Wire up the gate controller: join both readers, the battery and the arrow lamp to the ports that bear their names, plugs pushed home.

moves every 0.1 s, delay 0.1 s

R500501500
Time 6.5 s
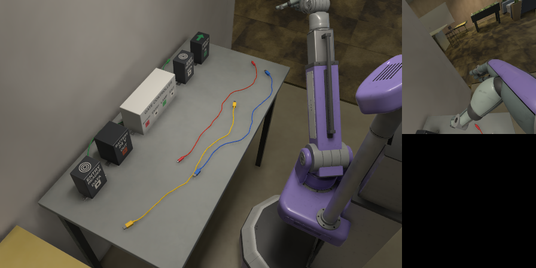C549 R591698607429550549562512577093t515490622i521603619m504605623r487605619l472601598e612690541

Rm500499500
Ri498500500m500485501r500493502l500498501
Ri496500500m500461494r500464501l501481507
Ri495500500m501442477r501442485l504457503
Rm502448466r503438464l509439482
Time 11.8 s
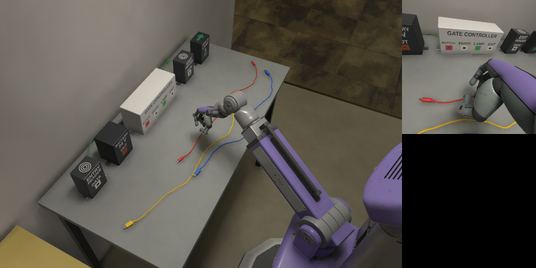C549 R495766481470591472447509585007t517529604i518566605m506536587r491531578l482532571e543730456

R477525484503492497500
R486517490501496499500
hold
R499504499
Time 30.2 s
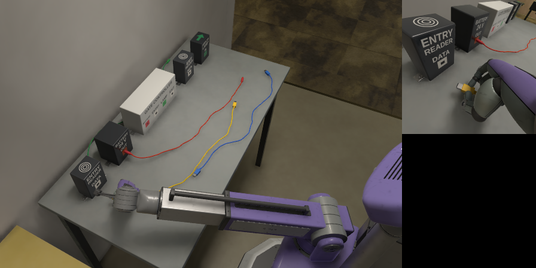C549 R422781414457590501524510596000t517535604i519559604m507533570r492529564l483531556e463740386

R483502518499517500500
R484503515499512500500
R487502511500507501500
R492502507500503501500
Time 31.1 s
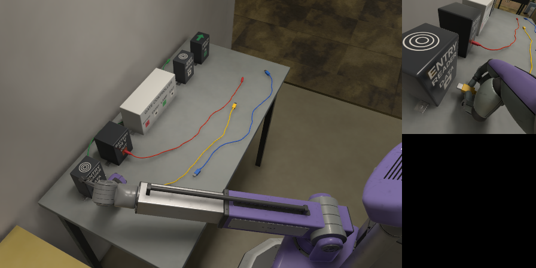C549 R414781422457590509545512589000t517535604i519559604m507533570r492529564l483531556e451740390

R497500502
R491500505
R487501508
R488501507499499500500
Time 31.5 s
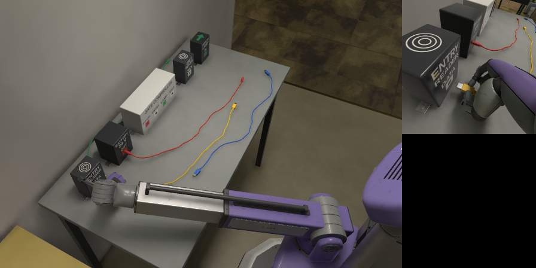C549 R412781423457590509545512589000t518535604i519559604m507533570r492529564l483531556e448740391

R490501505
R492501504
R494501503
R497501502
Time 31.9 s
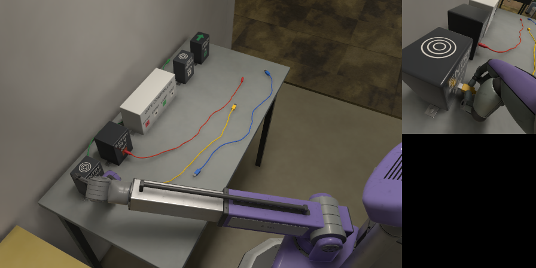C549 R408782425457590508544513589000t518536604i519559604m507533570r492529564l483531556e444740393

hold
hold
R497501502t503520486i504481487
R495501503t503521485i504480486
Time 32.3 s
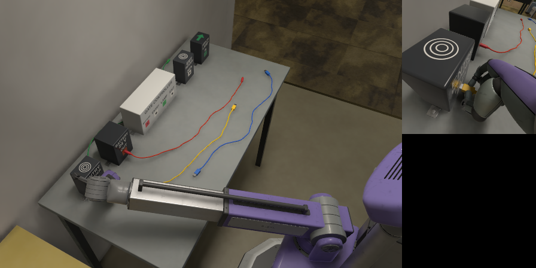C549 R408781425457590508544513589000t517536604i519559604m507533570r492529564l483531556e444740393

R494502504
R493503504
R492503504
R492503504
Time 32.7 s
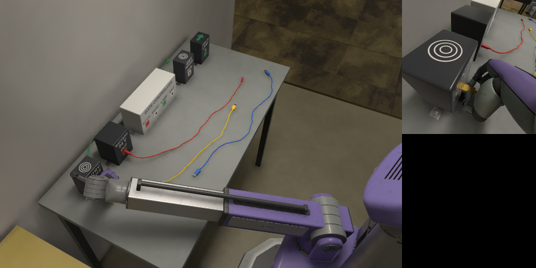C549 R406781426457590508544513589000t516536604i519559604m507533570r492529564l483531556e443740394

R492503504i505480484
R493503504
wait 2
R500502501
R505501499
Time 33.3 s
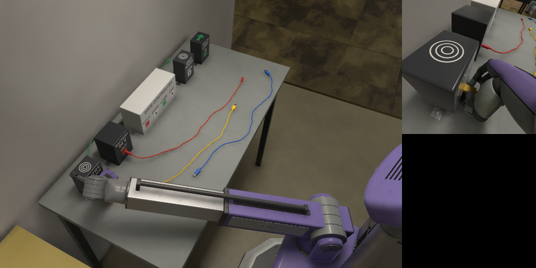C549 R406781426457590509545513589000t515536604i519559604m507533570r492529564l483531556e442740394

R505501499
hold
R502500500500500499500
hold
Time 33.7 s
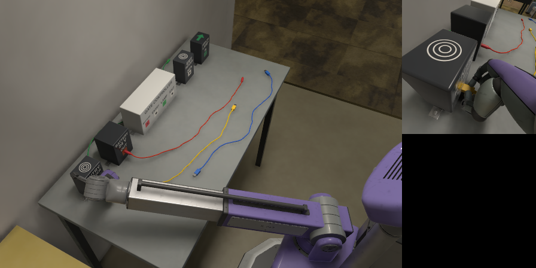C549 R407781426457590508544513589000t518536604i519559604m507533570r492529564l483531556e444740394

hold
Rt501511493i502489493r500500499
R501500501t499500500i500501500r500501500
Rt500499500r499500500
Rt500499500r499500500
Rt500499500i500500499r500500499
Rt500499500i500501500r500500499
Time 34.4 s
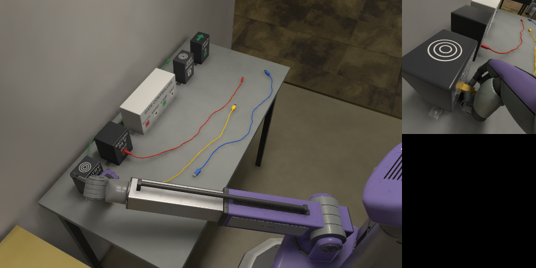C549 R407781426458590508544512589000t517534605i519561604m507533570r492529565l483531556e443740394

Rt500495499i499504501m500500501r501500500l500500501
Rt500491500i499508501m500502505r500501506l500500505
Ri499506501m500501511l500499507
Rt500497499m499502511l500501507
R502499500t500502499i500499500m499502511r499501503l500501505
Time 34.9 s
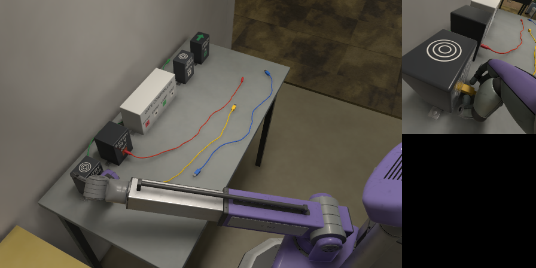C549 R407781426458590509544512589011t518525605i518568605m507534577r492530570l483530561e443740394

R503495499t500503499m500501503r499501503l500501503
R508489501500501500500m500501503r500501503l500501502
R515484506500502500500m500501503r500501503l500501502
R526483515500504500500r500501503l500501502
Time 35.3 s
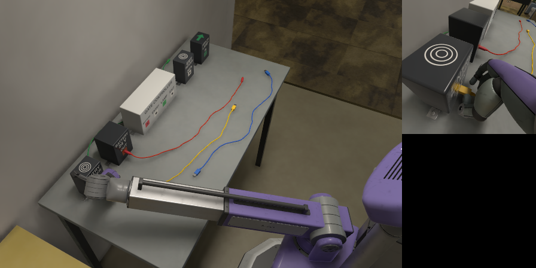C549 R409778426458590509545512589008t518528604i518567605m507535584r492531574l482531565e444738394

R536485524500507499500l500501502
R544490532500509499500r500500503l500501505
R546494537500510499500
R547499539500510499500
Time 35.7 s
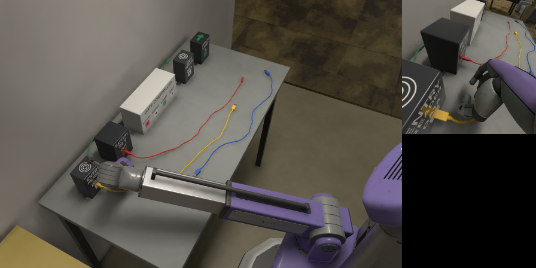C549 R423773436459591513553512584008t518528604i518567605m506536586r491531577l482532569e454733400

R547500540500511499500
R547502539500511499500
R546502540500510499500
R546503539500510499500
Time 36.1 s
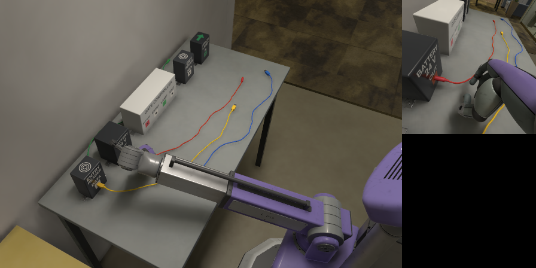C549 R442773452462591518564512576008t518528604i518567605m506536586r492531579l482533571e467733413

R546503540500511499500
R546503540500511499500
R545503540500510499500
R545503539500510499500
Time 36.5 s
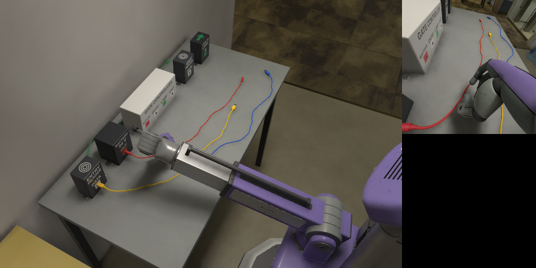C549 R460774468466591522574512566008t518528604i518567605m506536586r492531579l482533571e480734426

R546503540500511499500
R546503540500511499500
R546504540500510499500
R546504540500510498500
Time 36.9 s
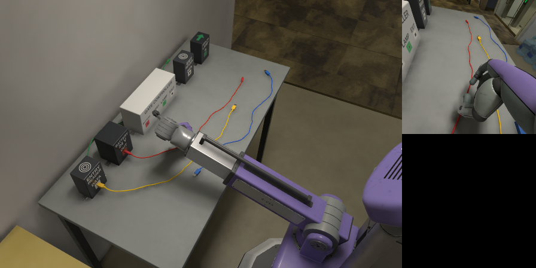C549 R478775484470592526583512554008t518528604i518567605m506536586r492531579l482533571e492735440

R545503539500510499500
R545503539500511499500
R546503540500511499500
R545504540500511499500
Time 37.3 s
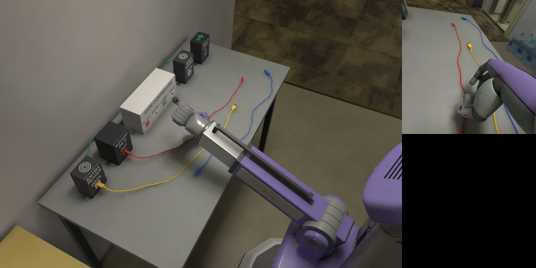C549 R496776500475592530590511542008t518528604i518567605m506536586r492531579l482533571e503735454

R545504540500510499500
R545504539500510499500
R545503539500510499500
R545504540500511499500
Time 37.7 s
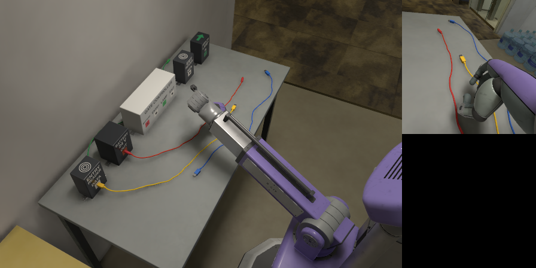C549 R514777515480593532595511529008t518528604i518567605m506536586r492531579l482533571e515736469

R546504540500511499500
R545504540500511499500
R545503540500510499500
R545503540500510499500
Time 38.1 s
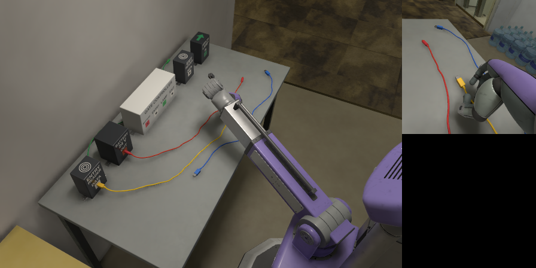C549 R532778531485593534598510515008t518528604i518567605m506536586r492531579l482533571e526737485

R546503540500510499500
R546503540500511499500
R545504540500511499500
R545504540500511499500
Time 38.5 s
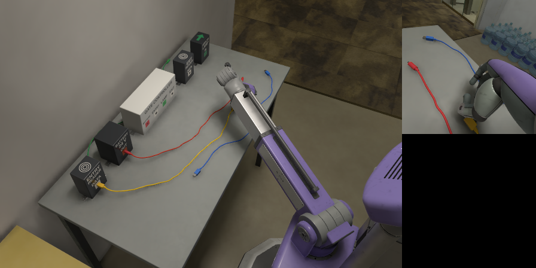C549 R553779550492593535600509499008t518528604i518567605m506536586r492531579l482533571e541738507

R544503539500510500500
R544503539500510500500
R543503538500510499500
R536503532500508499500
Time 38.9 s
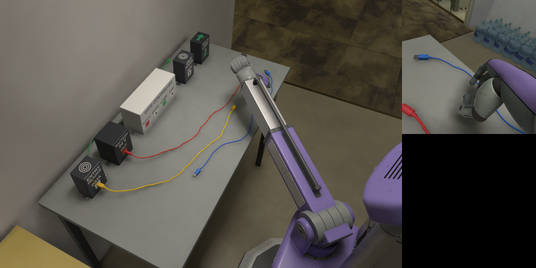C549 R569780563496594535599509487008t518528604i518567605m506536586r492531579l482533571e550738521

R526502522500506499500
R515502513
R507501505
hold
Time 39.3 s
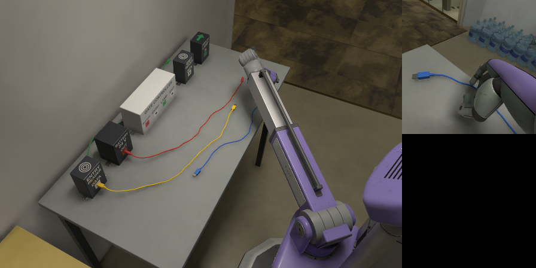C549 R578781572499594535598508480008t518528604i518567605m506536586r492531579l482533571e558739533

hold
hold
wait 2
B504501500
B516504500
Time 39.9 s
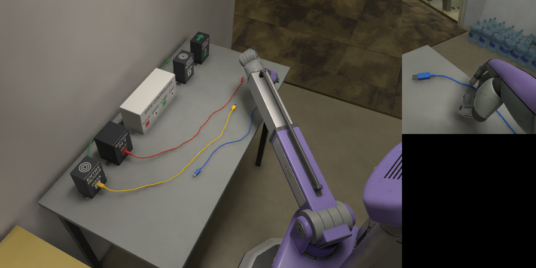C549 R578781572499594535598508480008t518528604i518567605m506536586r492531579l482533571e558739533

B531508500
B545512501
B551514501
B549513500
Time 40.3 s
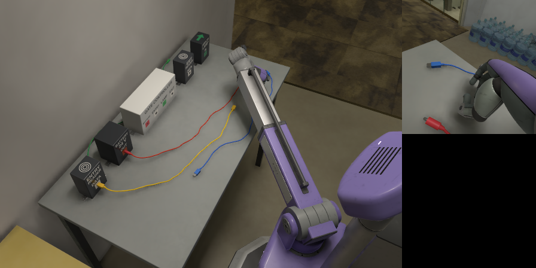C549 R564781575499594535598508480008t518528604i518567605m506536586r492531579l482533571e547739536

B540511500
B526507500
hold
hold
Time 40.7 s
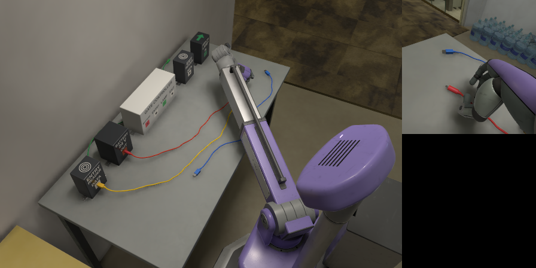C549 R549781579500594535598508480008t518528604i518567605m506536586r492531579l482533571e529739540

hold
hold
R501505503
R502509508500501500500
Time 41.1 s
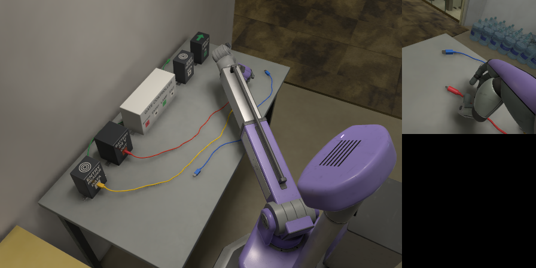C549 R550781579499594535598508480008t518528604i518567605m506536586r492531579l482533571e529739540

R502515514500502500500
R502518516500503501500
R503520514
R503518509t500502500i500499500
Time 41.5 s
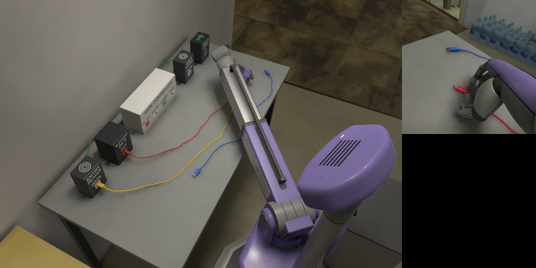C549 R550788585500594535597509477008t518528604i518567605m506536586r492531579l482533571e530744547

R501512505t500505500i501495500
R500508502
R500504500i501495499
Rt500502500i500495499
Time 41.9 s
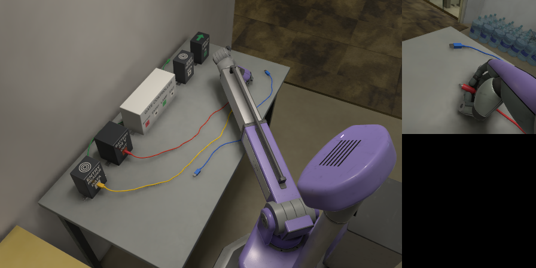C549 R551791586500594535597509477002t518532604i519563605m506536586r492531579l482533571e530747548

R500502500i500495499
Rt500502500i500496499
Rt500503500i500498500
Rt500501499i500498499r500500499
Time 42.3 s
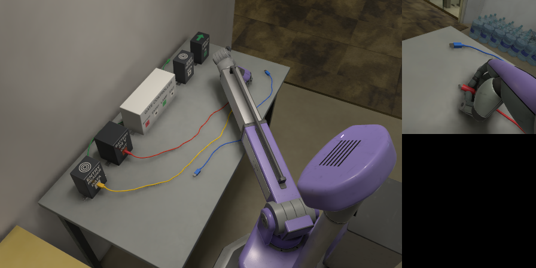C549 R551791586500594535597509477000t517534604i519558604m506536586r492531579l482533571e530747548

Rt501505497i501494497m500499497r500499496l501499497
Rt501509494i502490494m500498496
Rt501510494m500498496r500499496l502499496
Rt501511494i502489493m500498496r500499496l502500496
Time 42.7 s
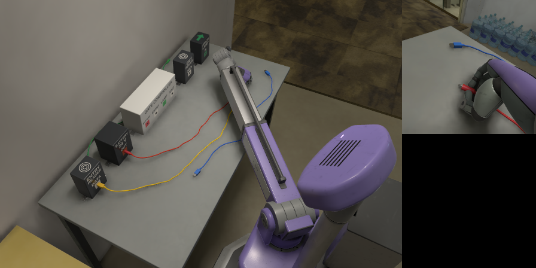C549 R551791586500594535597509477000t518536604i519557603m506535584r492531576l482532568e530747548

Rm500498496r500499496l502500496
R500499499m500499496r500499496l501499496
R500495499t501511493m500499496r500499496l501499496
R494490499500499500500i500490494m500499496r500499496l500499496
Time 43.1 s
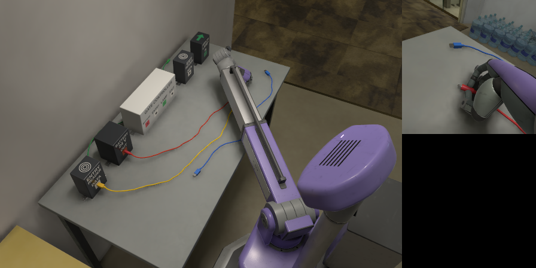C549 R551791586500594535597509477000t518536605i522556603m506533579r492530572l484531563e530747548

R485484499501496500500m500499496r500499496
R471483497501492500500m500499496r500499496l500500498
R457483493501488500500m500500496r500499496l500501498
R447487488501486500500
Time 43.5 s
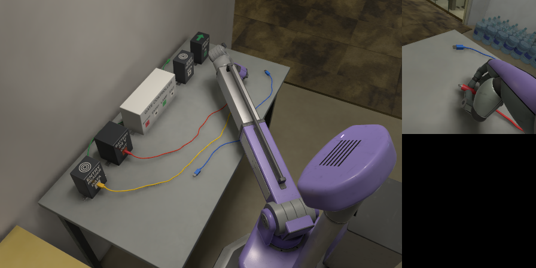C549 R543785585497593536598509484000t518537605i519556603m507532574r492528568l483530559e526743546

R444489483501484500500
R445491478501483500500m500501498r500501497
R447492473501482500500
R449494468501482500500
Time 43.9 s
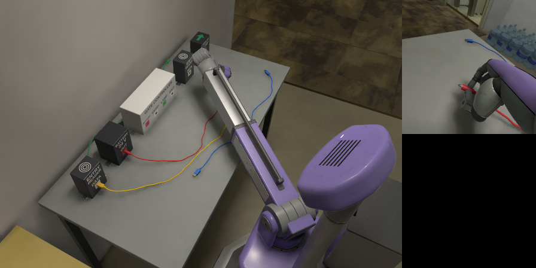C549 R518780577489593535599508509000t518537605i519556603m507533571r492528565l483531557e507738531

R451496465501482501500
R453498462501482501500
R456498460501482501500
R458499457500482500500
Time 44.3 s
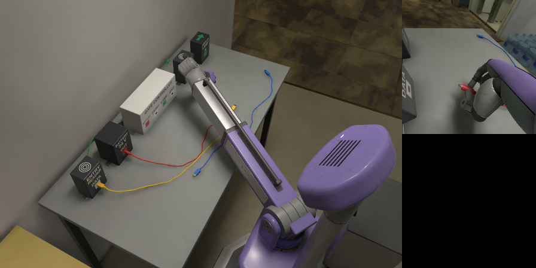C549 R501778564481592533595508531000t518537605i519556603m507533570r492529564l483531557e499737517

R460500455500482501500
R461501454500482501500
R462502452500482501500
R465503452500483500500
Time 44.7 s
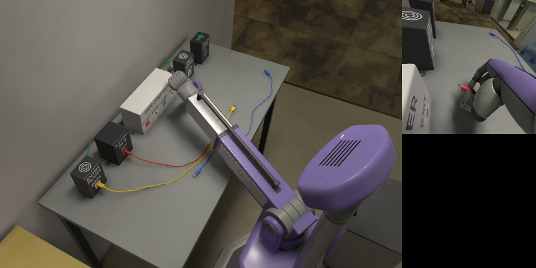C549 R485778546473592528584508553000t518537605i519556603m507533570r492529564l483531557e492738498

R466504450500483500500t502511492i502491495m500500499l501500500
R467504449500483501500
R468505448499483501500
R469505448499483501500
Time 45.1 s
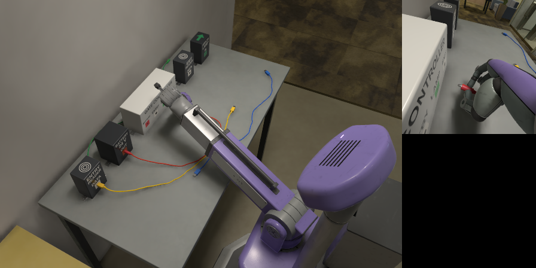C549 R471779526468592522570508571000t518537605i521556603m507533570r492529564l483531557e488739478

R470505448499483500500
R472505450500484500500
R473506455500486500500
R477505468499489501500
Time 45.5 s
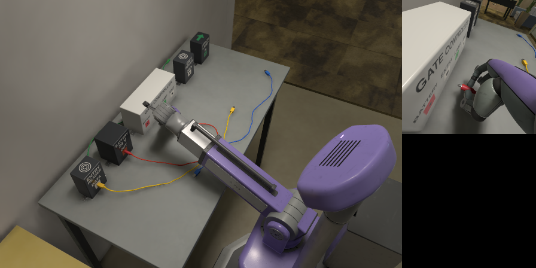C549 R458781503464592513551508586000t518537605i521556603m507533570r492529564l483531556e484741457

R483504481499493501500
R490503492
hold
hold
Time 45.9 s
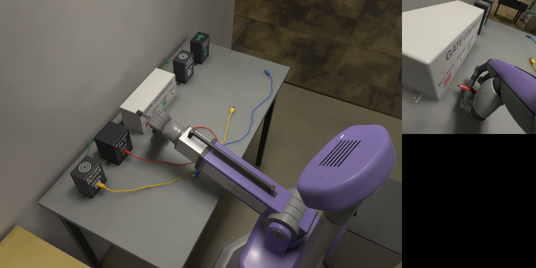C549 R453782498462592510545508589000t518537605i521556603m507533570r492529564l483531556e482742453

hold
R495500504498501497500
R490499507497503494500
R489499508497503495500t501512491
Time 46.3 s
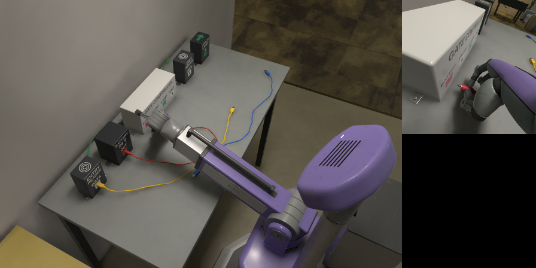C549 R452782499465593509546509588000t518537605i521556603m507533570r492529564l483531556e481742454

R492500505
R494501504
R494501503
R494501503
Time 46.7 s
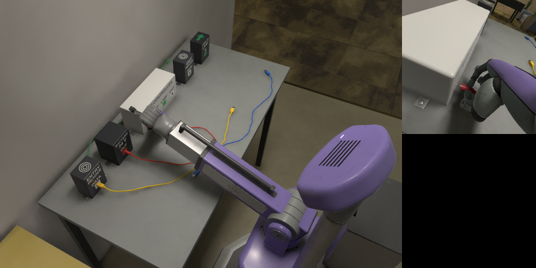C549 R448782501468594508548509587000t518537605i521556603m507533570r492529564l483531556e475740457

R495501503
R496501502
hold
hold
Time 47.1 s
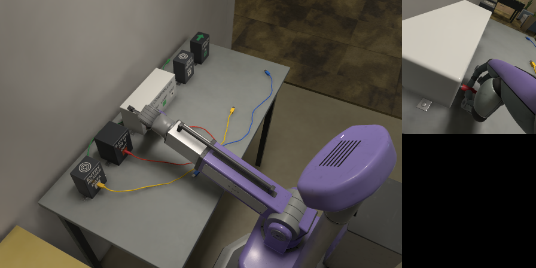C549 R447782502468594508549509587000t517537604i521556603m507533570r492529564l483531556e473740459

R497502501t504514489i500489494
R495502502t504517486i501485491
R493502503t504518485i501485490
R493502503t504519485i502484490
